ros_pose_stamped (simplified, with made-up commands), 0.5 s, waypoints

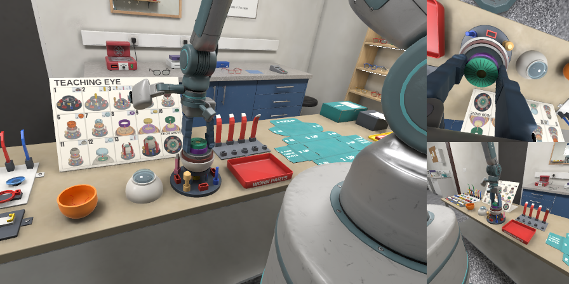R 526 118 130, 0 7 -100, 2 100 7, 58. Base. Camera -77 342 481, 79 -40 -46, -41 -91 8
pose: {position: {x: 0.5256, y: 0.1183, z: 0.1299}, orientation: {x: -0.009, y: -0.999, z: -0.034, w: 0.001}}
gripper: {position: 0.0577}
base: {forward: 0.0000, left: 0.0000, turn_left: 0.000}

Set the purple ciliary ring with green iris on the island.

pose: {position: {x: 0.5261, y: 0.1197, z: 0.1640}, orientation: {x: -0.009, y: -0.999, z: -0.035, w: -0.001}}
gripper: {position: 0.0490}
base: {forward: 0.0002, left: -0.0002, turn_left: 0.000}
